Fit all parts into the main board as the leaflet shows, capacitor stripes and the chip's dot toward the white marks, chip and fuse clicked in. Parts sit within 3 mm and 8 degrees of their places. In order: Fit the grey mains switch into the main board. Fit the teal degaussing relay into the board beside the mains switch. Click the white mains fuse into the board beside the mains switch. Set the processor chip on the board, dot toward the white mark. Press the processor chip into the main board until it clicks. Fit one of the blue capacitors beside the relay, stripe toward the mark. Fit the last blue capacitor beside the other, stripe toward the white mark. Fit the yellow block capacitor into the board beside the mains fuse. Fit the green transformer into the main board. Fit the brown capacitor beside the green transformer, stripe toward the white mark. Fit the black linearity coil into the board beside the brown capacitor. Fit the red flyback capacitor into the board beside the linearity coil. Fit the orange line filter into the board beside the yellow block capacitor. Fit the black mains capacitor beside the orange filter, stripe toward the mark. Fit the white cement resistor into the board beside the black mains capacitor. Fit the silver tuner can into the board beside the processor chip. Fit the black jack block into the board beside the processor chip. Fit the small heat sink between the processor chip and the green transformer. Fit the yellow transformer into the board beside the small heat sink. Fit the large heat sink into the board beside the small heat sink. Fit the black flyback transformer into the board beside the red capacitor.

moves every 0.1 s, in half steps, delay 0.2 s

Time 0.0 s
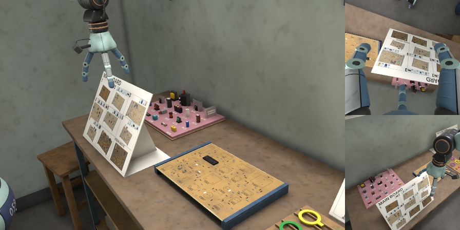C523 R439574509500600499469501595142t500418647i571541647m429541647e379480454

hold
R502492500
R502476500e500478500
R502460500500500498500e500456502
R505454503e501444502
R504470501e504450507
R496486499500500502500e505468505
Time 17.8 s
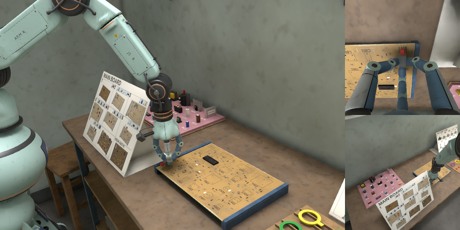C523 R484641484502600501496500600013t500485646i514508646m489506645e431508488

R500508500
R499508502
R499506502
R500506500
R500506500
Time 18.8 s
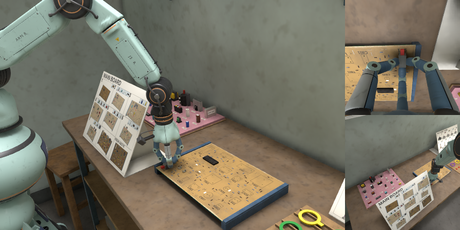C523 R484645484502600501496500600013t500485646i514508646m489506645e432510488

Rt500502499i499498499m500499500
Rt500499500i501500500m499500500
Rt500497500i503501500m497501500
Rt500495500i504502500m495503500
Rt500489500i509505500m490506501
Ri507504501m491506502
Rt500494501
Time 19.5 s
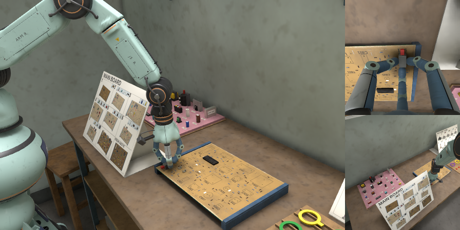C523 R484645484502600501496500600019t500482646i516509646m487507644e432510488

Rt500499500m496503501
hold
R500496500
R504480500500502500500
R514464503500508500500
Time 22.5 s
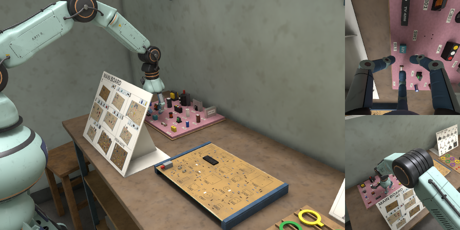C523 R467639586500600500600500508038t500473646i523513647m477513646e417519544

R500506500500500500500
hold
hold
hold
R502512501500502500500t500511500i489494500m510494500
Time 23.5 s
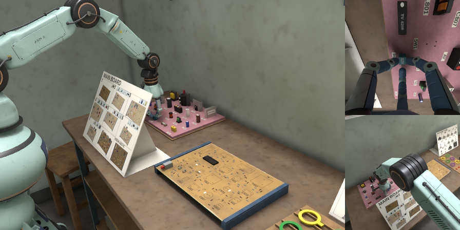C523 R466646588499600500600501503018t500483647i515509647m485508647e418525546

R500502500t500507497
Ri493493496
Ri493492496
hold
hold
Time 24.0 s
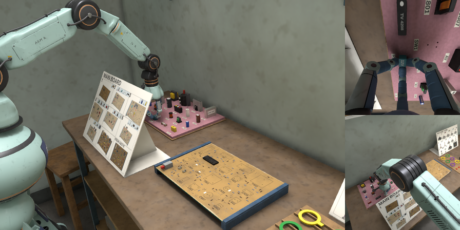C523 R466648588499600500600501503012t500484646i513509646m492505643e418526546

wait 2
R501480498i494491496
R503460490
R513450462
R523452431500498500500
R531462411
R534478401
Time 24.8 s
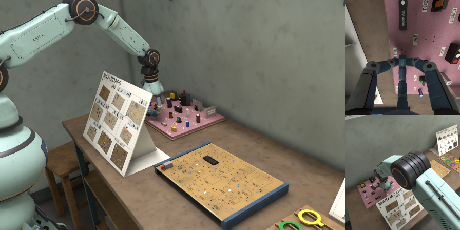C523 R467641585499600500600501503012t500483646i513509646m492505643e418520543

R534488396
R536492397
R536496397i495491496
R534498396498498499500
R535500394
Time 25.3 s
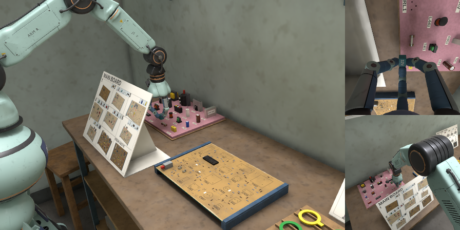C523 R477635558499600500600501504012t500483646i513509646m492505643e422510528

R536500397
R536500397
R536500397
R537502395500498500500
R536502397
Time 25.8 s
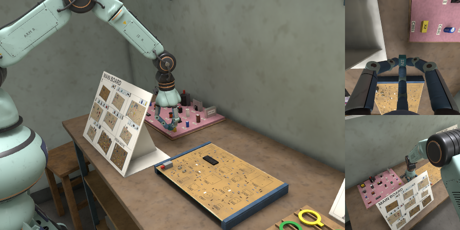C523 R486634530499600500600501505012t500483646i513508646m492505643e428509513

R533504398
R535504399
R532510409
R523514427498498499500
R515522456
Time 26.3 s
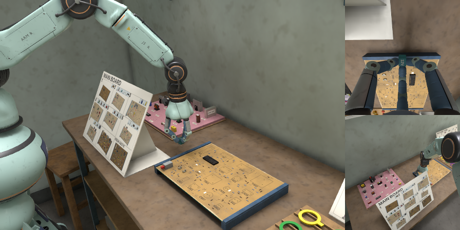C523 R496635502499600501600501505012t500483646i513508646m492505643e433512498

R506526483
R501518498
hold
hold
hold
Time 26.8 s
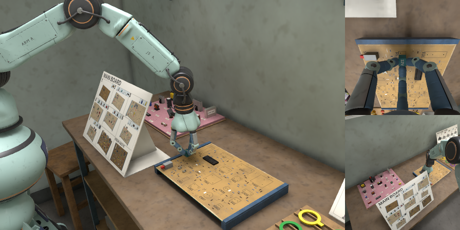C523 R499640491499600500600501506012t500483646i513508646m492505643e436518492

hold
R500502500
R500508500501500503500
R500512500500498504500
R500510500500498504500
R500508500
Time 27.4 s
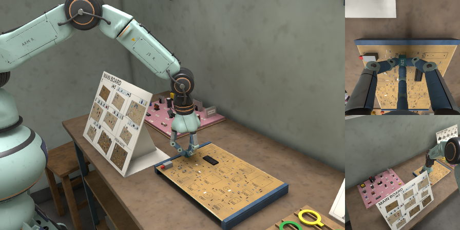C523 R499641491498600500600502506012t500483646i513508646m492505643e436519492

R500508500t500507497m501498499
R500508500
R500506500
R500506500
R500506500
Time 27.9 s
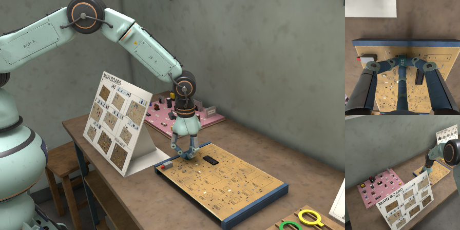C523 R499644491497600500600503507012t500483646i513508646m492504643e437521492

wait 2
Rt500505498i496494497m501499499
Rt500501500i499498500m500499500
Rt500499500i501501500m499501500
Rt500497500i503502500m497502500
Rt500496499i504502499m496502500
Ri503501500
Rt500498500i503501500m495503501
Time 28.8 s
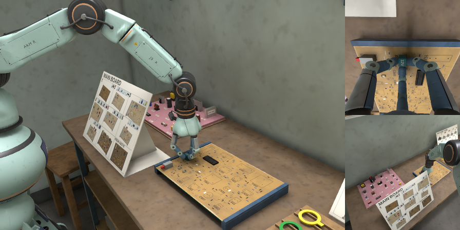C523 R499644491497600500600503507016t500481646i515510646m490505643e438522492

Rm495504502
Rm495504503
Rm496503502
R500496500i501500500m497502501
R500482500
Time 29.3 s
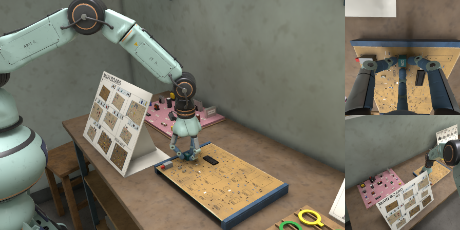C523 R499645491497600500600503507026t500478646i518511646m484510646e438522492

R500470500
R500466500
R500470500
R500484500
hold
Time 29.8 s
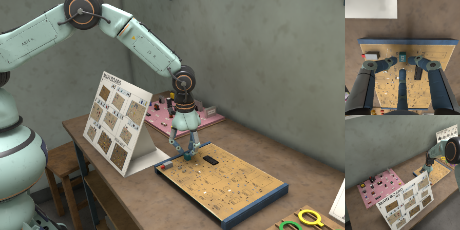C523 R499638491497600500600503507028t500478646i519511646m481511646e436518492

R500500500
hold
Rt500499501i501501501m499501501
Rt500489504i509505504m491505504
Rt500474506i526515506m474515506
Rt500455503i542524502m460523502
Rt500452497i543525497m457525497
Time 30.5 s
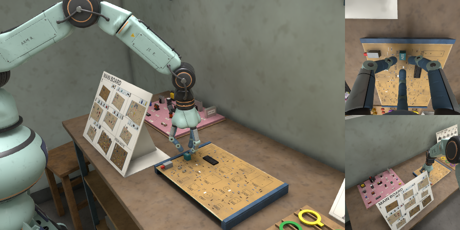C523 R499637491497600500600503507032t500476648i521512648m479512647e435517492

Ri530517494m469517494
Rt500482495
hold
hold
hold
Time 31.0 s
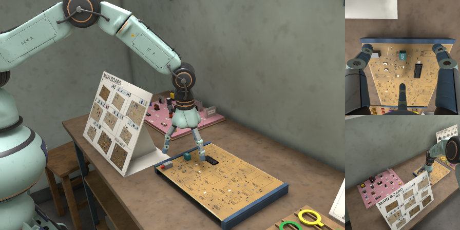C523 R499637491497600500600503507142t500420648i569540648m431540647e435517492

R497496505500496500500t500507500i494497500m507497500
R496492513500492500500t500513500i490494500m511494500
R493492523500486500500t500512500i490494500m511494500
R491494531500478500500t500509500i491495500m510494500
R491494540500472500500t500506500i491495500m510494500
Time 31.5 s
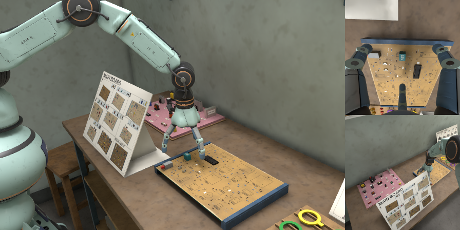C523 R499636493497600500599503510135t500424647i565538647m435537647e435516493

R487494547502468501500t500505500i491495500m510494500
R485496548503466499500t500505500i491495500m510494500
R486496551501464498500t500507500i491495500m510494500
R486496551500464500500t500508500i490495500m510494500
R486498551500466500500t500508500i490495500m510494498
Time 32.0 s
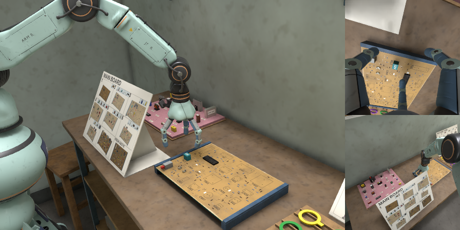C523 R496635504497600500593503536105t500436647i552530647m450528647e433513499

R486500551503466499500t500508500i490494498m510494494
R486500551503464499500t500508500i490494493m510494490
R486500551500464500500t500509500i490494489m511494488
R486500551500466500500t500510497i490494488m510495491
R487500549500466500500t500512492i490494492m509495495
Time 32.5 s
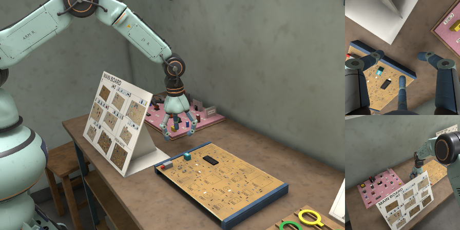C523 R492634518498600500576501565073t500448647i537521645m466519641e431511506

R487498549501466498500t500512489i490494496m509495499
R486498551503464499500t500512489i491495499m505497500
R484500550502464501500t500510493i495497499m504498500
R487502549500466500500t500508496i497498499
R487500549500466500500t500506499
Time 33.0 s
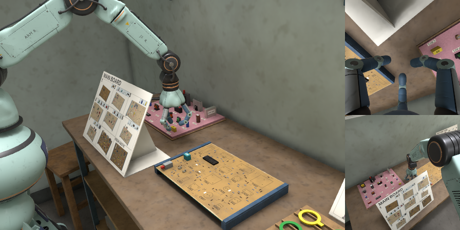C523 R488634531498600500550501586039t500466636i522513633m480512633e428510514

R486500551500464500500t500505500
R486502551501464498500t500505500
R486504551501466498500t500504499i498499499m502499499
R484504550502466501500t500505498i496498498m505497497
R484504550502466501500t500501500i500500501m499500500
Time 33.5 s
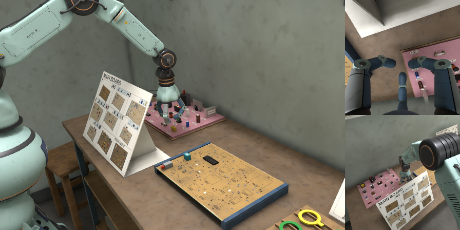C523 R484634545499600500519500598029t500477633i519511632m482511633e426511521

R487506549501466498500i501501501m498501501
R487508549501464498500t500498501
R487510549500464500500
R487514549500466500500
R487516547501466498500
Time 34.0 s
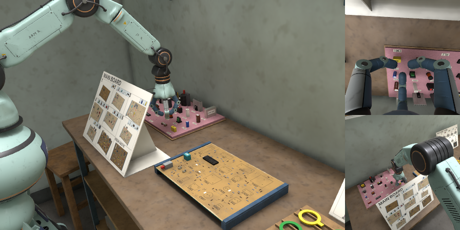C523 R480636559499600500486500599026t500479633i518511632m482511632e424514529

R489520539501468498500
R490522533500472500500
R493528523500476500500
R496528516501480498500
R498526508501488498500
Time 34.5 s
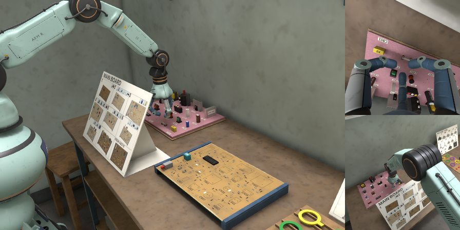C523 R477641570499600500457500590027t500478633i518511632m481511633e423519535

R499520502500494500500
R500516500
R500512500
R500506500
hold
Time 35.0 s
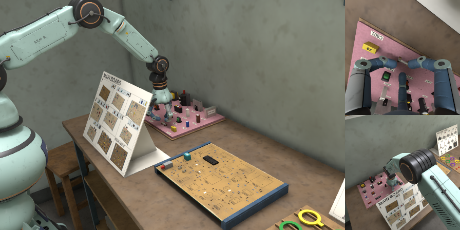C523 R476647572500600500447500585027t500478633i518511632m481511633e424524538

hold
hold
hold
R501510498500498500500
R501520498
R502520501
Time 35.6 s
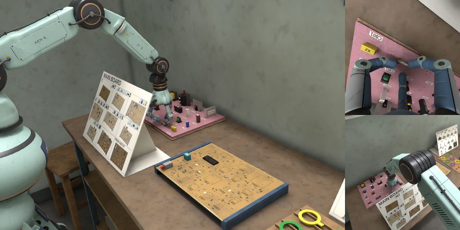C523 R476648572500600500447500585027t500478633i518511632m481511633e424524538

R500516500
hold
R500502500
hold
hold
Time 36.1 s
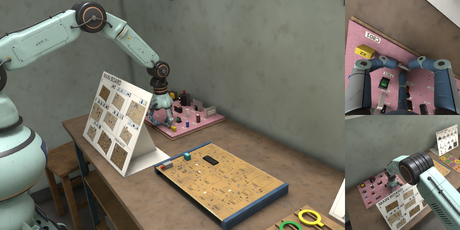C523 R476652572500600500446500584027t500478633i518511632m481511633e425527538

Ri498498501m502499501
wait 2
Ri497499501m502499501
Ri497499501m502499501
Rm502499501
Ri497498500m503498500
Ri497498499m503498499
Ri497498499m503498499
Ri496498499m503498499
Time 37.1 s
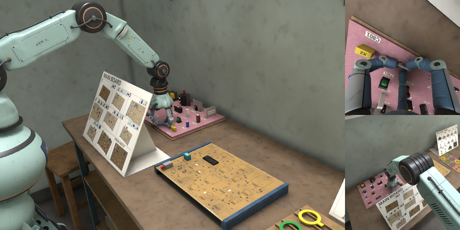C523 R476652572500600500446500584021t500478633i514508634m485509635e425527538

Rm503498499
Ri496498499m503498499
Ri496498498m503498499
Ri496498498m503498499
R500500500i496497498m503498499
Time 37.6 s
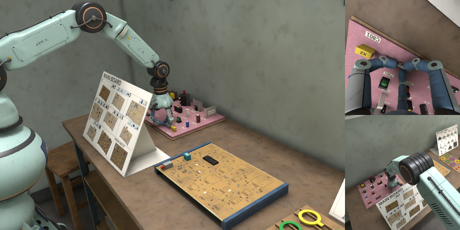C523 R476652572500600500446500584014t500478633i509506633m489506633e425527538

Rm504499499
Ri497499498
hold
hold
R501480498
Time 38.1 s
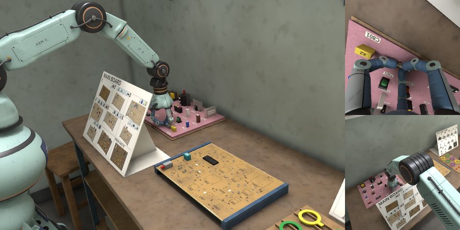C523 R476652572500600500446500584011t500478633i508504633m491504633e425527538

R504462491
R517452466
R531454437500498500500
R540466415
R542480407
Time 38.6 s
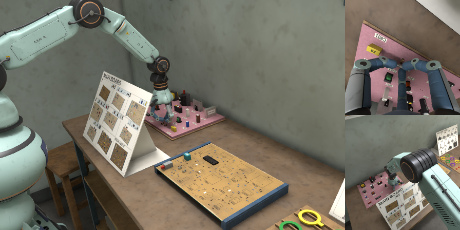C523 R478645569500600500446500584011t500478633i508504633m491504633e424522535

R539488401
R533492398
R527496397
R525500396
R521500396
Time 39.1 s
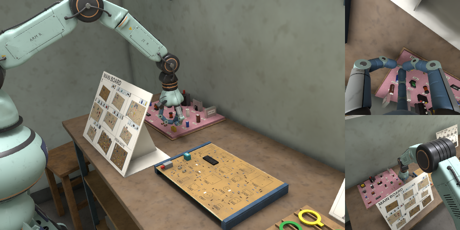C523 R488639544500600500446500584011t500478633i508504633m491504633e429516521

R516500396498498499500
R513500394
R508500394
R505502393
R503502392
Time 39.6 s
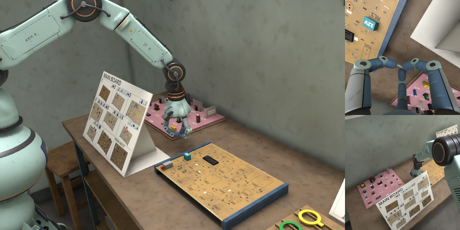C523 R494639515500600500445500583011t500478633i508504633m491504633e433514506

R499504394
R496506397
R492510409499498502500
R493514425
R497522456
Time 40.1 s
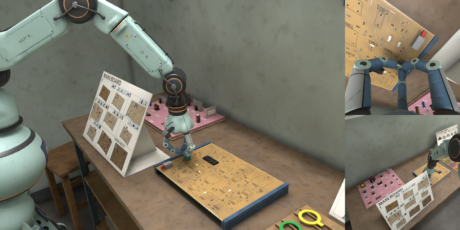C523 R494640486500600500445500583011t500478633i508504633m491504633e434514490

R499526484
R501518498
hold
hold
hold
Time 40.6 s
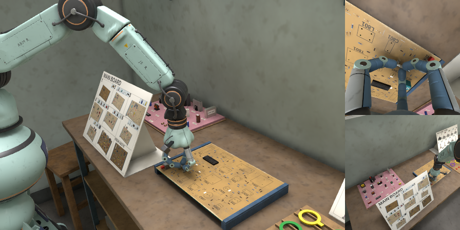C523 R493645475499600500444499583011t500478633i508504633m491504633e436517484

hold
R501508503
R503514504
R503510504498502499500
hold
R498500499500500500500
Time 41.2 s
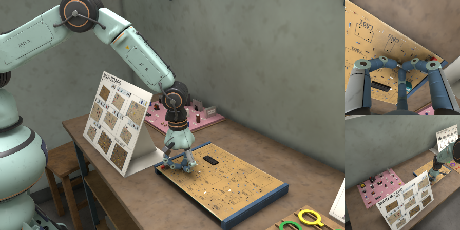C523 R493647476499600500444500583011t500478633i508504633m491504633e436519484

hold
hold
R500502500
R500506500
R500510500
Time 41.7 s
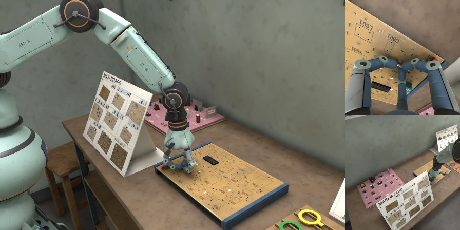C523 R493647476499600500445500583011t500478633i508504633m491504633e436519484

R500510500
R502510501
R502512501i498500500
R500514500m501501500
R500512500
